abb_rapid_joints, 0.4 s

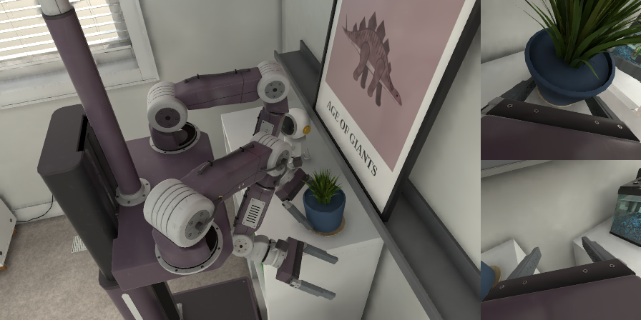R joints -37 94 124 -124 87 34, 399 -200 41, 83 -41 -39, -44 -90 0, 96. L joints -2 79 117 141 63 -13, 447 28 24, 52 -58 -62, -74 -67 0, 109. Torso joints 727. Camera 130 -683 983, 9 73 -68, 97 -21 -9
T_ROB_R: MoveAbsJ [-37.3,94.2,124.1,-124.4,87.3,33.8], vmax, fine, tool0;
T_ROB_R: g_MoveTo 96.0;
T_ROB_L: MoveAbsJ [-1.9,78.6,117.4,141.0,63.4,-12.9], vmax, fine, tool0;
T_ROB_L: g_MoveTo 109.1;
Set_torso [727.1];

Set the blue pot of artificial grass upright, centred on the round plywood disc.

T_ROB_R: MoveAbsJ [-37.2,94.2,124.1,-124.4,87.3,33.7], vmax, fine, tool0;
T_ROB_L: MoveAbsJ [-2.8,78.7,116.6,142.0,61.3,-12.4], vmax, fine, tool0;
T_ROB_L: g_MoveTo 110.0;
